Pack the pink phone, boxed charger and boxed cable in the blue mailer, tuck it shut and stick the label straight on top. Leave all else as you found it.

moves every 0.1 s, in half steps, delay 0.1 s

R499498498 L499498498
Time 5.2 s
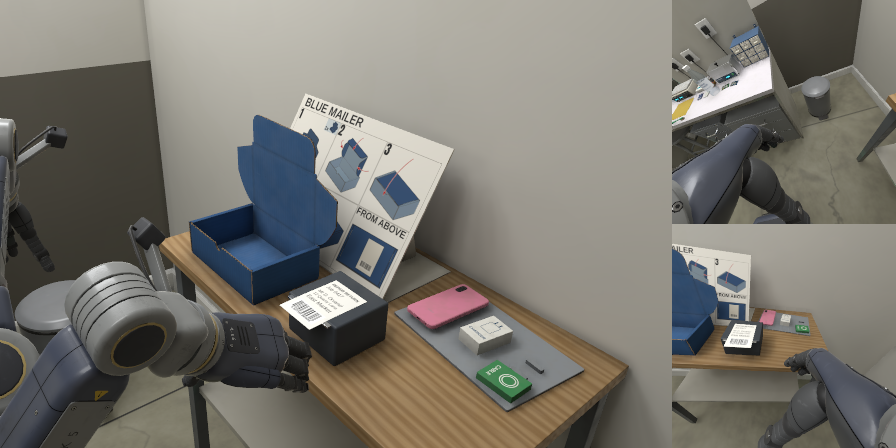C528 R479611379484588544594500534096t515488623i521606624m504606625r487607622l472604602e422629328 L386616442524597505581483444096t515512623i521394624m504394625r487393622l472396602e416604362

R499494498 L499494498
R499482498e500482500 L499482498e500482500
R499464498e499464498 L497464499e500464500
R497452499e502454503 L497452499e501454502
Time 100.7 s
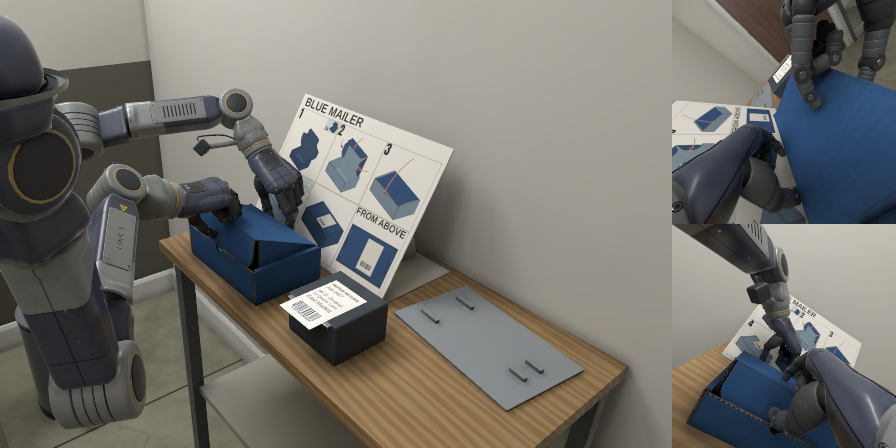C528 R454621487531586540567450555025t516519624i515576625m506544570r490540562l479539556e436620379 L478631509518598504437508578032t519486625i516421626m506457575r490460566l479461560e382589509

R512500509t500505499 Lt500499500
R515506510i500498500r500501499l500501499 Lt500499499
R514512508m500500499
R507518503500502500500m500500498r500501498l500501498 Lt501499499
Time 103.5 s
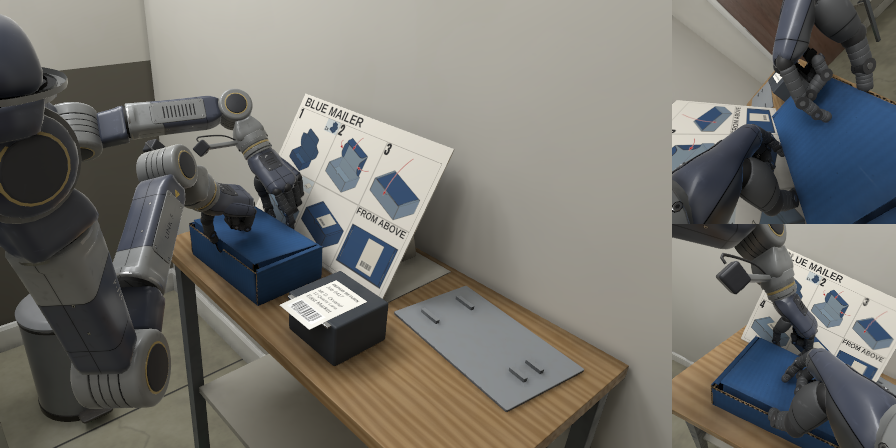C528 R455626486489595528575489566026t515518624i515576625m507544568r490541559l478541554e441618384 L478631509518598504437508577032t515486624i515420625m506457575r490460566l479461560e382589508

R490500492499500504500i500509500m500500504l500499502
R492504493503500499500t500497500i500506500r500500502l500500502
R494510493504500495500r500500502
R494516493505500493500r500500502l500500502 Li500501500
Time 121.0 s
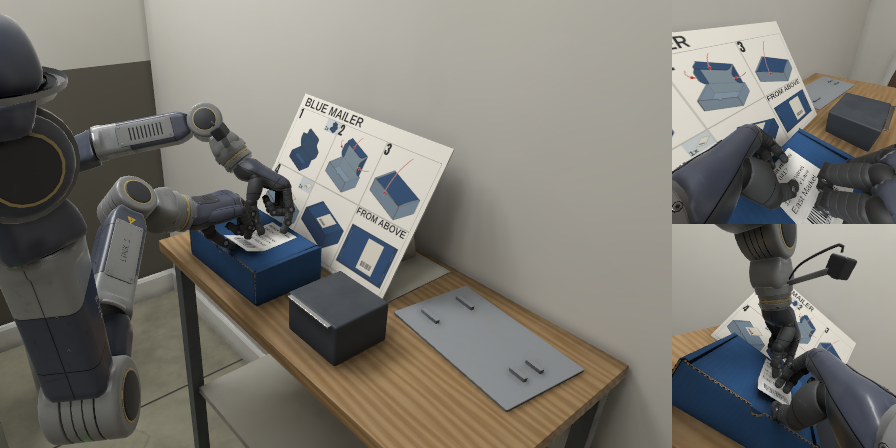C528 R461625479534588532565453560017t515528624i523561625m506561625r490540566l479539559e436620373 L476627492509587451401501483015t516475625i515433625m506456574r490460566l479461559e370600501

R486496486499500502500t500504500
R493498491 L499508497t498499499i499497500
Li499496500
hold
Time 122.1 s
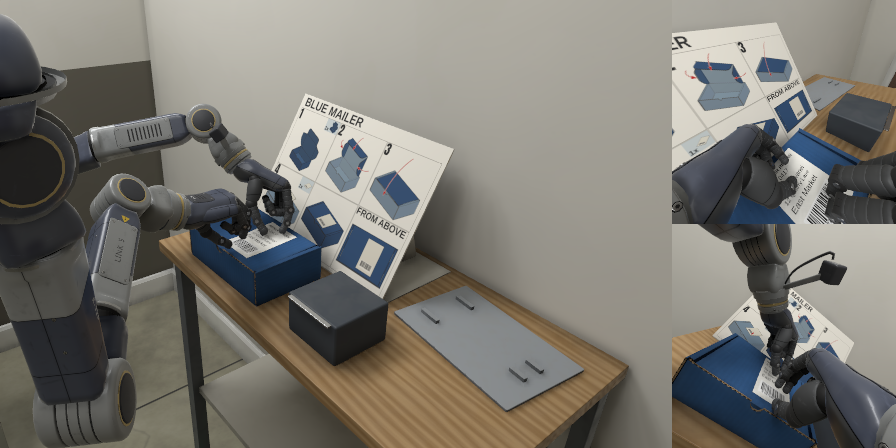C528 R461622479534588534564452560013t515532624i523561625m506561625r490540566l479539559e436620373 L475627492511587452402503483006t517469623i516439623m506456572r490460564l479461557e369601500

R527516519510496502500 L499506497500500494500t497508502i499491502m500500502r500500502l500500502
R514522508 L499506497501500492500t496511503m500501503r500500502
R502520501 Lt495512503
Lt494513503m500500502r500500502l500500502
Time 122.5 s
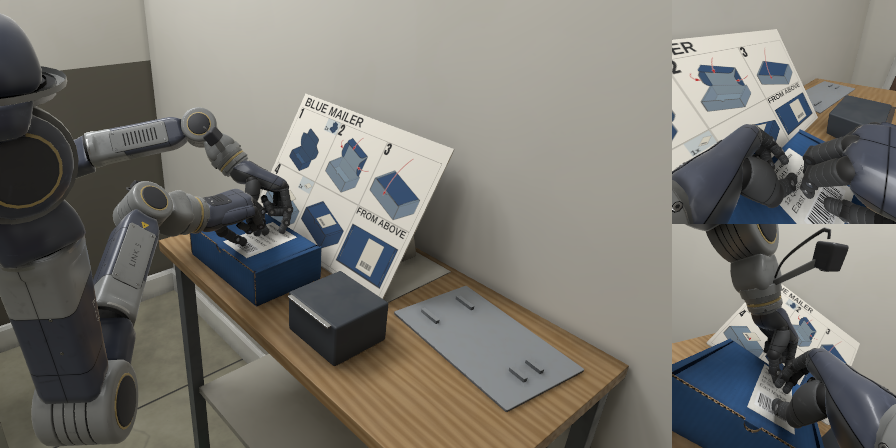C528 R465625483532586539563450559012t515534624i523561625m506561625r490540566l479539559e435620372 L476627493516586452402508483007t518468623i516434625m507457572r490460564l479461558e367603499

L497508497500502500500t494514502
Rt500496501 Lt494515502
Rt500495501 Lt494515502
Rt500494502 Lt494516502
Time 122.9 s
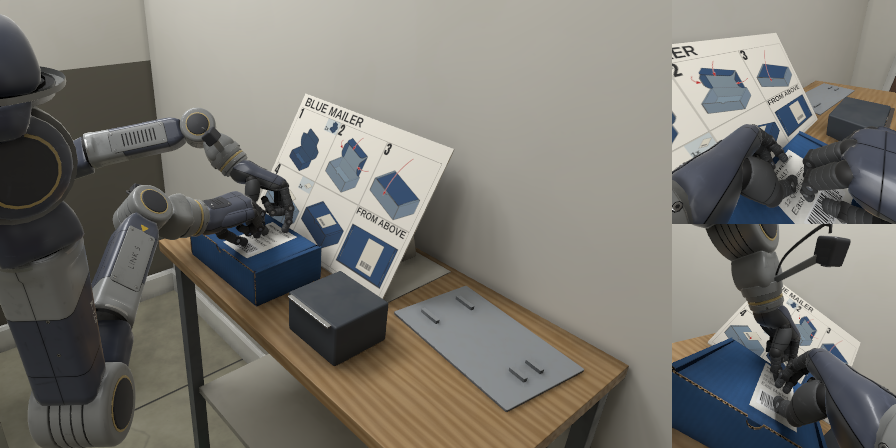C528 R465626482532586539563449558009t515536623i523561625m506561625r490540566l479539559e435620372 L476627492517586452402510483011t517470624i515431625m507457574r490460566l479461560e367603498

Rt500493502 Lt493516501
L494510498500500506500t493516501
Rt499492502 L496510500499500514500t492516501
L497508503498500521500
Rt499491502 L496506505498502523500t492512501
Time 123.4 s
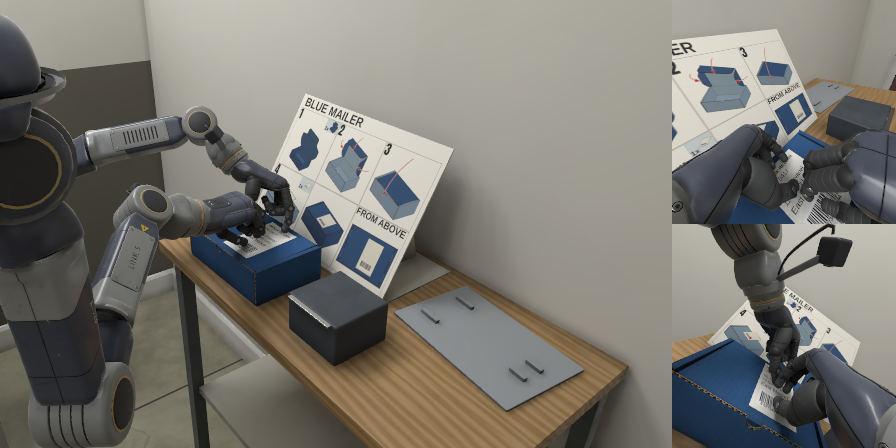C528 R465626483532586540563449558010t515536624i523561625m506561625r490540566l479539559e435620372 L476627492513586451402505483017t517476624i515431625m507457574r490460566l479461560e369601500

Rt499491502 L496506505497502518500t493507500
Rt499490502 L496506505500500511500t499498500
Lt504490499i498502500
R498508499t499489502 Lt506489499
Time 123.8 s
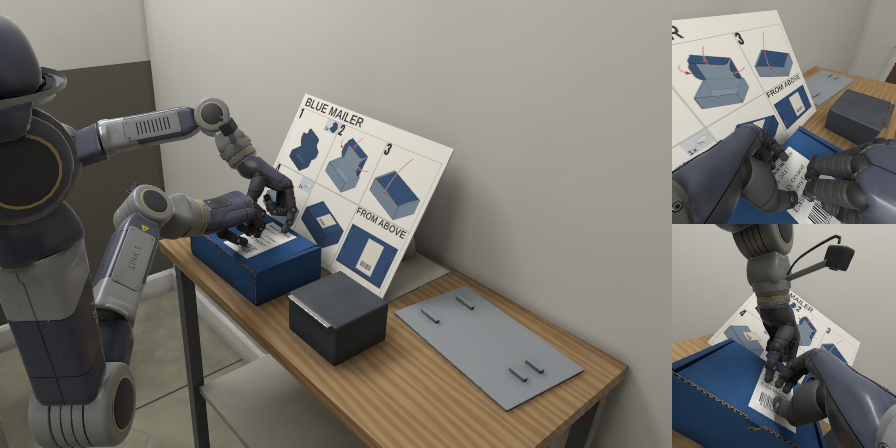C528 R465626483532586540563449558010t515535624i523561625m506561625r490540566l479539559e435620372 L475626493502586450402493484028t509487625i516430625m507457574r490460566l479461560e373597504

Lt505492499
Rt499489502 Li498503500
Rt498488502 Lt501498500
R495502496t499478501i501509500m500509500 L491500505t500510500i497491500
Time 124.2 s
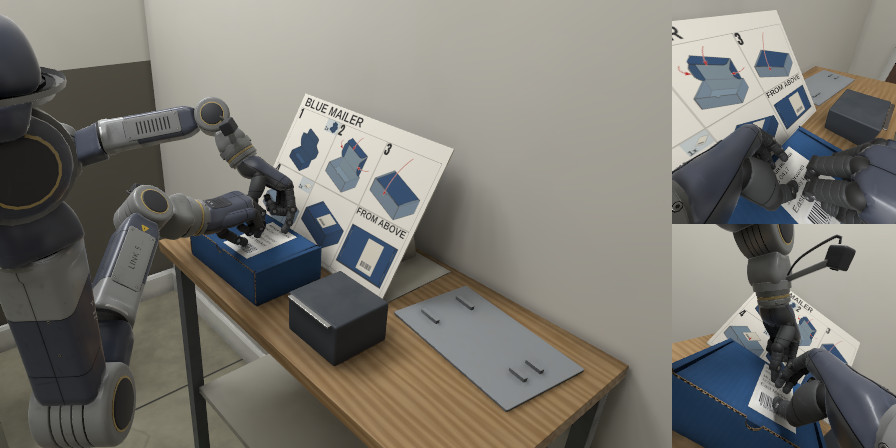C528 R465626483532586540563449558011t516535624i523561625m506561625r490540566l479539559e435620372 L475626493502586450402493484017t515476624i516431626m507457574r490460566l479461560e373597504

R493488491t499467500i501517501m500517500 L489486511t500518500i497479499
R492478486t499457497i500523501m500524500 L489472513t500519500i497474498
R492474482t499458494i500520500m500520500 L489464511i500485499e495482517
R496472477t501470493 L483466517500500500500i502498500
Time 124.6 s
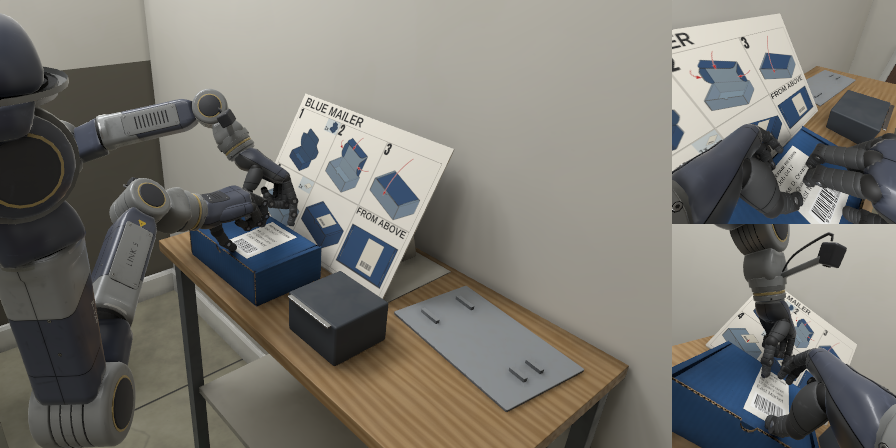C528 R464621481532586539563450559072t515497623i524584626m506584625r490540566l479539559e434620371 L473622496501587450402492483047t515494624i513407624m507457574r490460566l479461560e372595506

R503470471499498502500t500484495m500505500 L473466526501500498500
R511468466500496504500t500502501i500502500 L465468534500500496500
R521468459502494505500t500517505 L461470540500500496500
R524470456502494505500t500518505 L457472543501500496500i500501500
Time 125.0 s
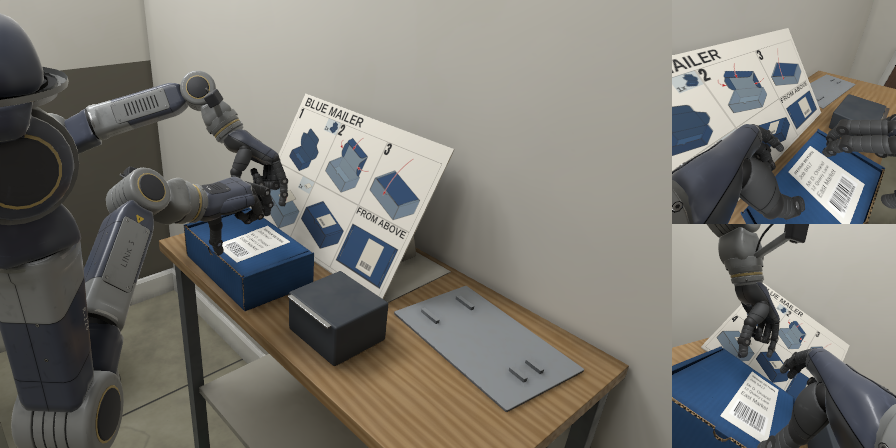C528 R466616475529587540563451560089t515485620i524589625m506589625r490540566l479539559e432620369 L467615502504587450402494483048t515496624i515410625m507457574r490460566l479461560e368594507

R525470454500496506500t500515503 L457472543501500496500
R527470453500496506500 L458472541500500496500e472490511
R527472453502494507500 L458474541500502496500
R525472454502494507500t500502500 L457474543501502496500
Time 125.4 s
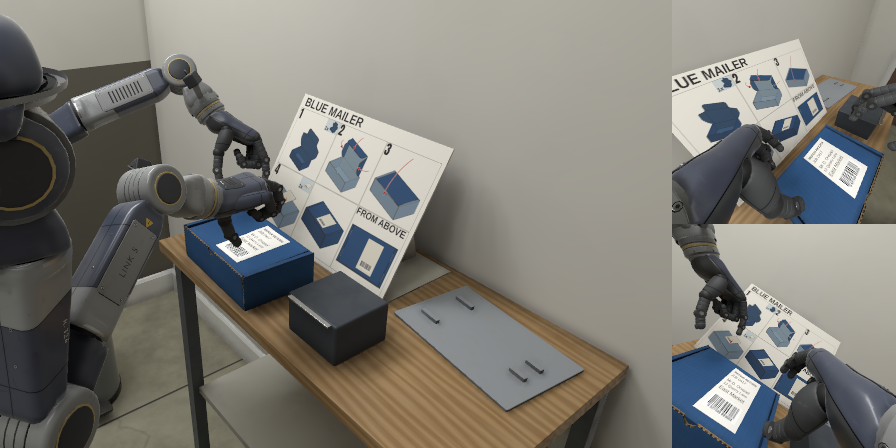C528 R472609465523588542563454562071t515503625i524589626m506589625r490540566l479539559e426620364 L458609512506587450401498483047t515496624i515411625m507457574r490460566l479461560e362593509

R525470454502494505500 L457472543501500496500
R520476465500496504500 L469478531501500496500
R509490482 L484490513
hold
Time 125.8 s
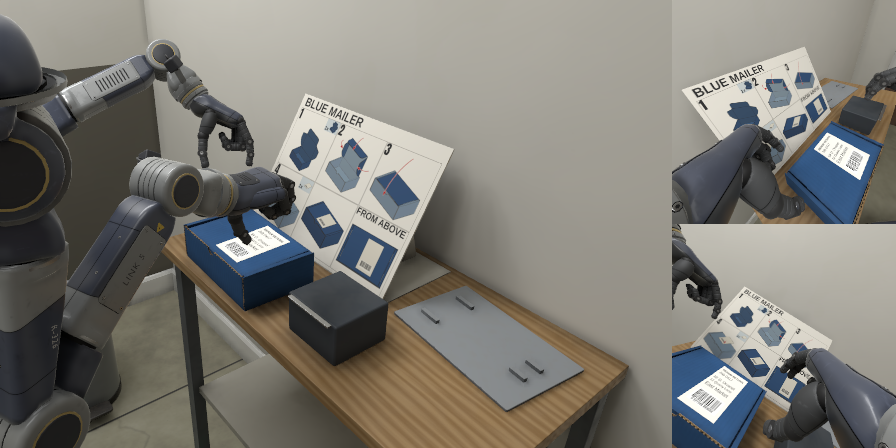C528 R476604457518588543563456564070t515504625i524589626m506589625r490540566l479539559e423620364 L450604520509587451401501483047t515496624i515411625m507457574r490460566l479461560e357592510

hold
hold
hold
hold
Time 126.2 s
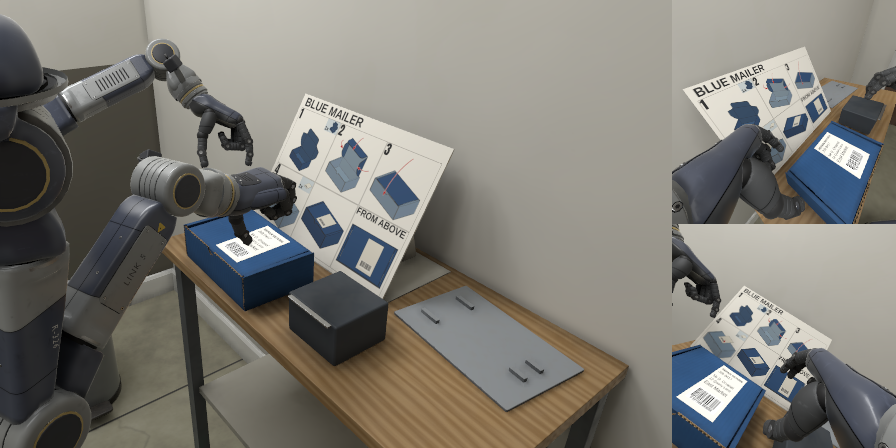C528 R477604456518589543563456564070t515504625i524589626m506589625r490540566l479539559e423620364 L450605520509587451401501483047t515496624i515411625m507457574r490460566l479461560e357591510

hold
hold
hold
hold
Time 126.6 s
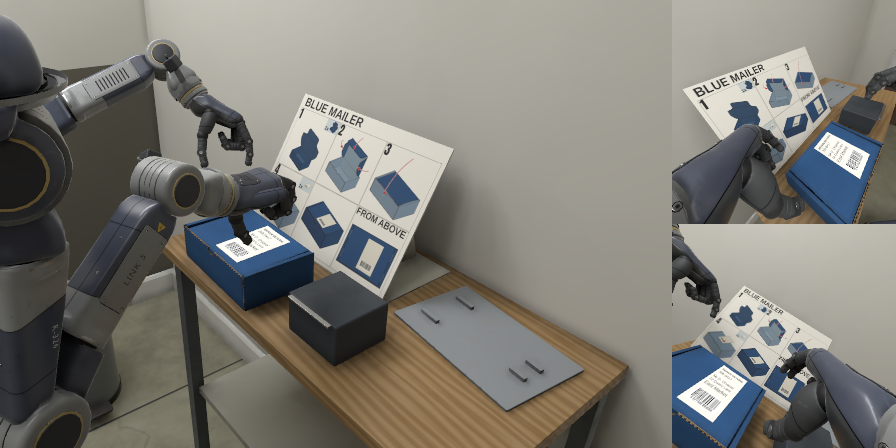C528 R477604457518589543563456564070t515504625i524589626m506589625r490540566l479539559e423620364 L450605520509587451401501483047t515496624i515411625m507457574r490460566l479461560e357591510

done
